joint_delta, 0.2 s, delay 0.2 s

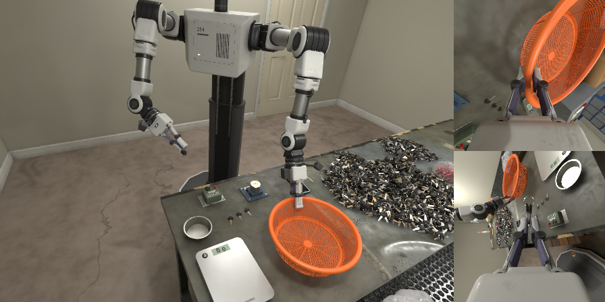R joints 108 -19 84 106 -56 95, 614 79 250, 18 85 -50, 28 -53 -80, 4. L joints 103 29 89 25 20 -114, 595 510 113, 42 28 -86, 74 45 50, 11. Torso joints 823. Camera 1281 459 727, -80 -25 -54, -33 94 5

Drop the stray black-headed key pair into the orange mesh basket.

R500499500501501500496 L565421598471526518489
